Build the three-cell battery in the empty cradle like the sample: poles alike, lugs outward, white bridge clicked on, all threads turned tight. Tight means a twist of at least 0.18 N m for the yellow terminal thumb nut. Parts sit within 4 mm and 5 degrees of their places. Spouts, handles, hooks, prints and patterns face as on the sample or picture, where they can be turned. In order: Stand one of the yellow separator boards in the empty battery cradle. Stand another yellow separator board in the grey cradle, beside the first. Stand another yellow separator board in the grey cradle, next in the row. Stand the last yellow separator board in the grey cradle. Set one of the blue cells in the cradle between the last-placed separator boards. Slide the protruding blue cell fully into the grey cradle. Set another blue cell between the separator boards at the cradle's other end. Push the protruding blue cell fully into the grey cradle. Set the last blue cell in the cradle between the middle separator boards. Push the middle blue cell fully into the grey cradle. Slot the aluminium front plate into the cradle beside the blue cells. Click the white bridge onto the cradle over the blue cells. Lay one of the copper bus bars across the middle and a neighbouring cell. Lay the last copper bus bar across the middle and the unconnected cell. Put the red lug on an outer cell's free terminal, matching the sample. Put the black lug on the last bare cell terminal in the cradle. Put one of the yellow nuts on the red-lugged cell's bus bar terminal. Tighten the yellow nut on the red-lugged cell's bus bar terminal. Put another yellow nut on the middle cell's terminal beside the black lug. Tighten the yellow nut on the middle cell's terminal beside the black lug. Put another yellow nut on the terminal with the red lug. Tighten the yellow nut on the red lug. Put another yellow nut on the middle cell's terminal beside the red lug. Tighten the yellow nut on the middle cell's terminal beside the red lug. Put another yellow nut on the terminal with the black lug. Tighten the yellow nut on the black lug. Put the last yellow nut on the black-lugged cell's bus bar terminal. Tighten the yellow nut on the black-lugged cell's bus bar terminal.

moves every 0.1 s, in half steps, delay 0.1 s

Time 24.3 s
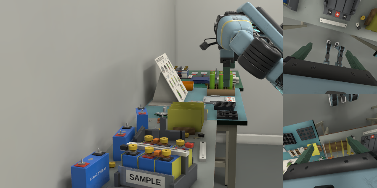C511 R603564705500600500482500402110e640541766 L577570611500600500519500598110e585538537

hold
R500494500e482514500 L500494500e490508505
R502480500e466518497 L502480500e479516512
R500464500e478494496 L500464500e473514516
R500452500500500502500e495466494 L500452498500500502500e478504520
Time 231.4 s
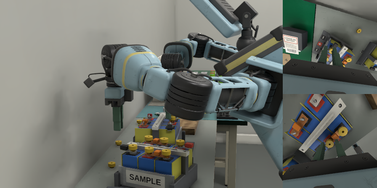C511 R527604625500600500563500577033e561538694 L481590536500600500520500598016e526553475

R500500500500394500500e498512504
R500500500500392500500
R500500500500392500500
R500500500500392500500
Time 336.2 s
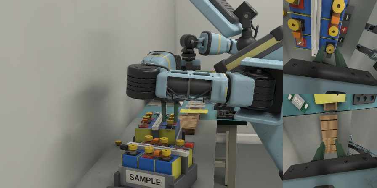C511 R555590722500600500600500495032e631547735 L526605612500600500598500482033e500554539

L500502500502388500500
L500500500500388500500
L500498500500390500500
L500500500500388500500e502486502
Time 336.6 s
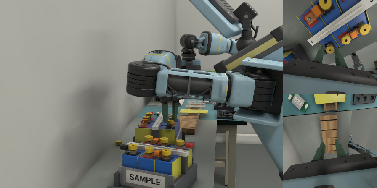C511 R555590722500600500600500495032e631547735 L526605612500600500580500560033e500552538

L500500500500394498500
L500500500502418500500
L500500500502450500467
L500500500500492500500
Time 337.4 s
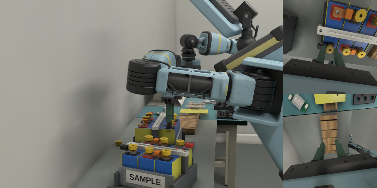C511 R555590722500600500600500495032e631547735 L526605612500600500534500594026e501550538

L500500500500610500500e500508504
L500500500498612500500
L500500498500612502500
L500500498500610502500
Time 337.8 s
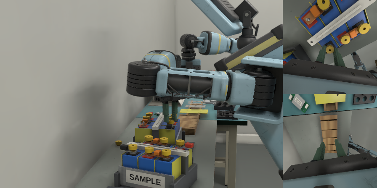C511 R555589722500600500600500495032e631546735 L526605612500600500592500540026e500552539

L498500498498610500500e498508500
L498500498498612502500
L498500498500612502500
L498500500500610500500e500504502
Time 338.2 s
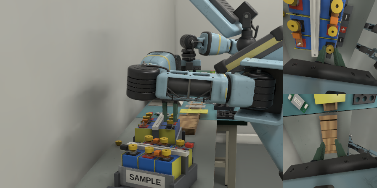C511 R555590722500600500600500495032e631548735 L526605612500600500592500460026e500555539

L498500500500610502500
L498500500500612502500
L498500500500612502500e500504502
L498500500500612502500
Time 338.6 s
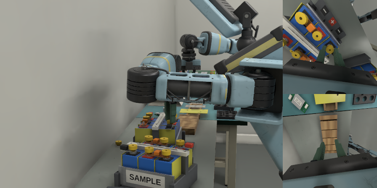C511 R555590722500600500600500495032e631547735 L526605612501600500534500406026e500557539

L498500500500610502500
L498500500500610500500
L498500500500610500500e500502500
L498500500500612500500
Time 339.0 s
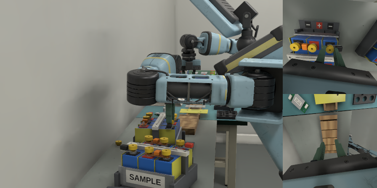C511 R555590722500600500600500495032e631547735 L526605612500600500454500411026e500559539

L498500500500612500500
L498500500500610500500
L498500500500606500500e500500500
L498500500500582500500
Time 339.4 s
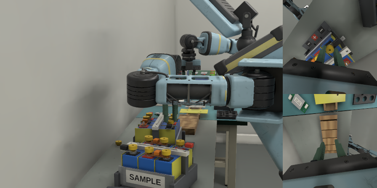C511 R555590722500600500600500495032e631547735 L526605612500600499404500473026e500560539

L498498500500552500500
L498498500500524500500
hold
hold
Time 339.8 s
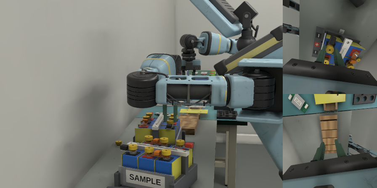C511 R555590722500600500600500495032e631547735 L526605612500600500401500516026e500560539

L498498500500484500500
L498498500500464500510
L498498500502432500507
L498500500502404500500e500494496
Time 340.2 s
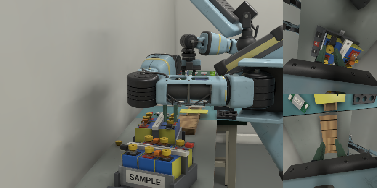C511 R555590722500600500600500495032e631547735 L526605612500600500400500505028e500560539

L502500500500390500500
L502500502500388500500
L500498502500390500500e500490498
L500500500500390500500
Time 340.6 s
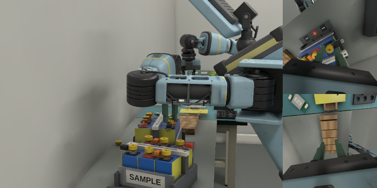C511 R555590722500600500600500495032e631548735 L526605612500600500425500434033e500559539

L500500500500390500500
L500502500500390500500e500492498
L500500500500388500500
L500500500500388500500
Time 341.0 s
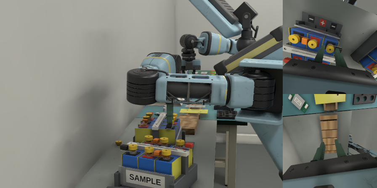C511 R555590722500600500600500495032e631548735 L526605612500600500496500400033e500557539

L500500500500390500500e500490496
L500500500500390500500
L500500500500390500500
L500500500500388500500e500490496
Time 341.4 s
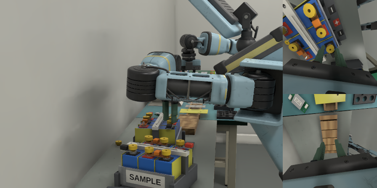C511 R555590722500600500600500495032e631548735 L526605612500600500570500429033e500555539

Re502496500 L500500500500388500500
L500498500500388500500
L500498500502390500500
L500502500502390500500
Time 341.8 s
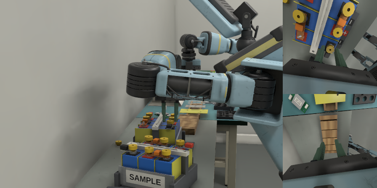C511 R555589722500600500600500495032e631547735 L526605612500600500600500504033e500553539

L500500500500390500500
L502500500500390500500e502484502
L502500500500388500500
L500500500500394500500
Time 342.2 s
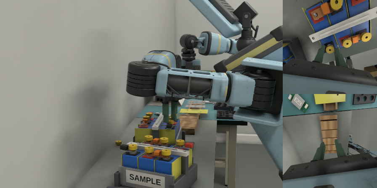C511 R555590722500600500600500495032e631547735 L526605612500600500566500575033e501551539

L500500500502420500500
L500500500502452500468
L500500500500490500500
L500500500500526500500
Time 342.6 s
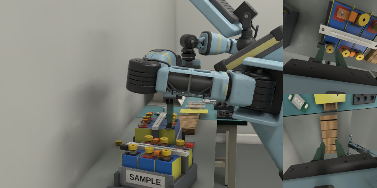C511 R555590722500600500600500495032e631547735 L526605612500600500512500599030e501550538

L500500500500566500500e500500500
L500500500500596500500
L498500500498608500500
L498500500498610500500
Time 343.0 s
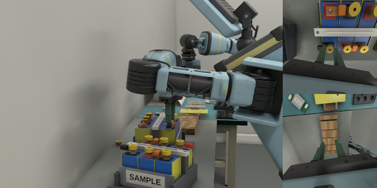C511 R555590722500600500600500495032e631547735 L526605612500600500552500586025e501551538

L498500500500612500500e500506504
L498500500500612500500
L498500500500610502500
L498500500500610502500
